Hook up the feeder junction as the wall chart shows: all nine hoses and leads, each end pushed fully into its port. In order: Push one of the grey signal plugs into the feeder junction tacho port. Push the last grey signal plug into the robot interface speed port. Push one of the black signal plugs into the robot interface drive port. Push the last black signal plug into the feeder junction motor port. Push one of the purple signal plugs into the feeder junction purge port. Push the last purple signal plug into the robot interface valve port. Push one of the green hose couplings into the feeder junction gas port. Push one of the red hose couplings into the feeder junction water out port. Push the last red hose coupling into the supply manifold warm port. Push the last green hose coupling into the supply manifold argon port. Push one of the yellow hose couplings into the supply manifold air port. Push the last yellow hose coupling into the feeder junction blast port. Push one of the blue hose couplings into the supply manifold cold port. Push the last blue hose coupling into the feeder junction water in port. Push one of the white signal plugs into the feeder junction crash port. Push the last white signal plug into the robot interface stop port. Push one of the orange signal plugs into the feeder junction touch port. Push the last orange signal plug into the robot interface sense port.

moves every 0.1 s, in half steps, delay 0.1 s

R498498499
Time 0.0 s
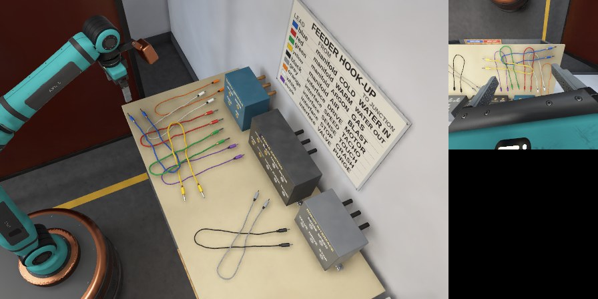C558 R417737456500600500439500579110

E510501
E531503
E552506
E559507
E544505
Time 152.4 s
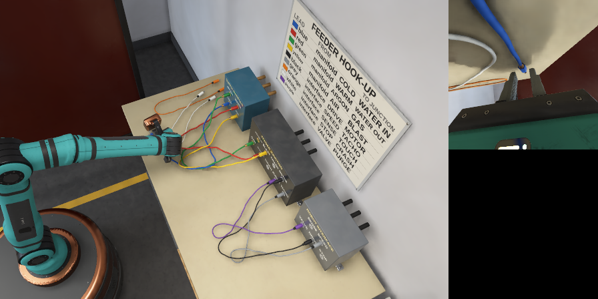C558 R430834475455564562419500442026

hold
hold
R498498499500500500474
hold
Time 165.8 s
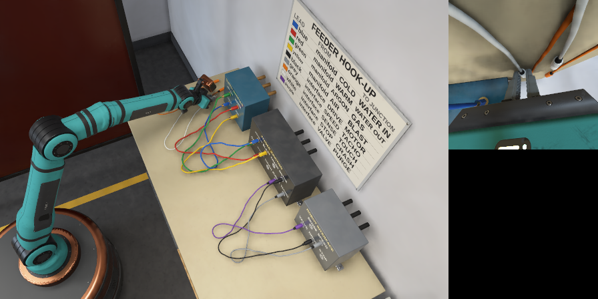C558 R495836531555564554430500571012

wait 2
R497472497
R494444494
R489400492
R484366487
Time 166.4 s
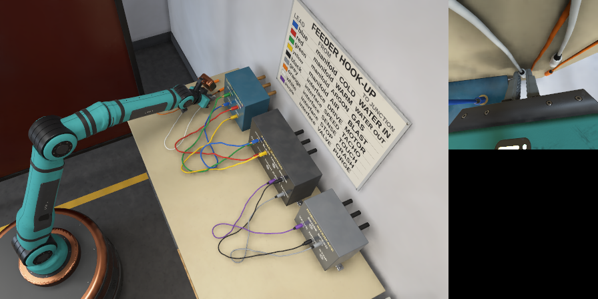C558 R495834531555564554430500571012

R486344477500502500500
R491338460500506500500
R516366426501508501500
R544402392500510500500
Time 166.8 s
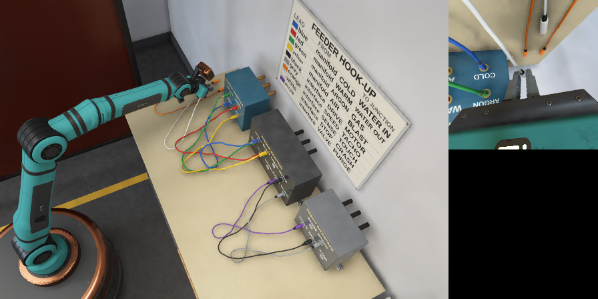C558 R493812528555565553430500572012

R567446362500512500500
R579470344500514500500
R579486337500516500500
R576492333500516500500
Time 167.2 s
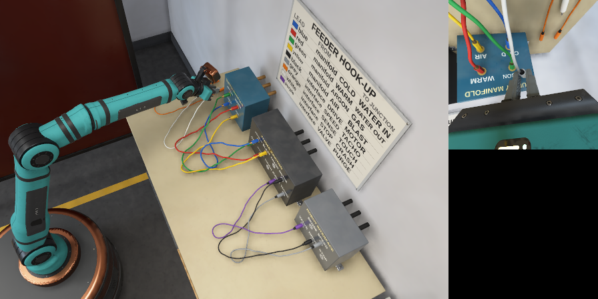C558 R501800510558564550435500576012

R572494331500516500500
R570494331500516500500
R570498329498516499500
R568498329498518499500
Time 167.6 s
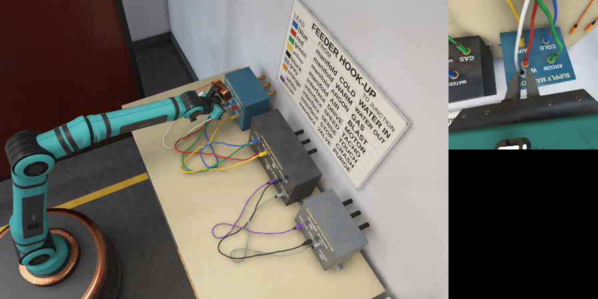C558 R513799484561564546441499581012

R568498330498518499500
R566496330498516499500
R568496330499516502500
R567496330499514502500
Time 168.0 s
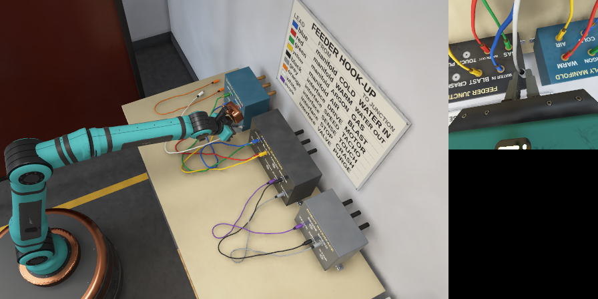C558 R524800458565564540448500586012

R568496331500514500500
R568502336498512499500
R571522361498510499500
R574544394498508499500
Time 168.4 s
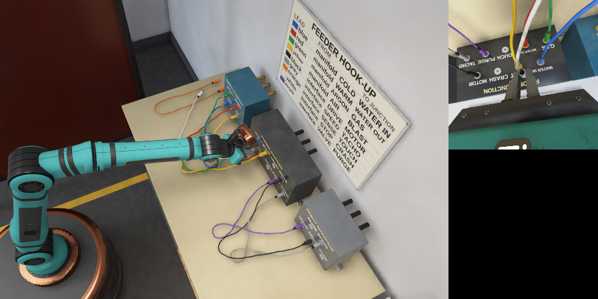C558 R535800432568565535454499589012

R571556443
R561550480
R539530503
hold
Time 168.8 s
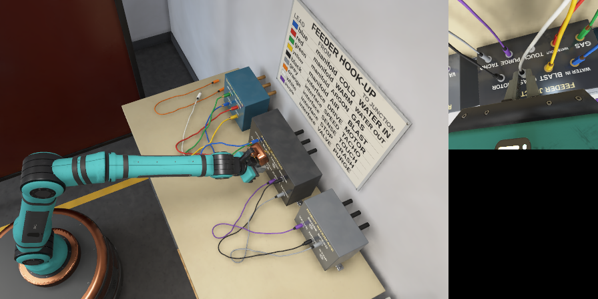C558 R546807419569565533457500590012

hold
hold
hold
hold
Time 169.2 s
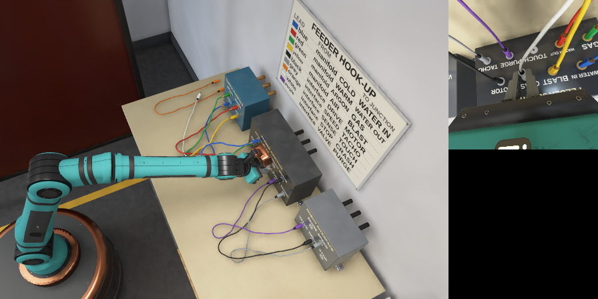C558 R549809420569565532458500591012

hold
R496496503
hold
hold
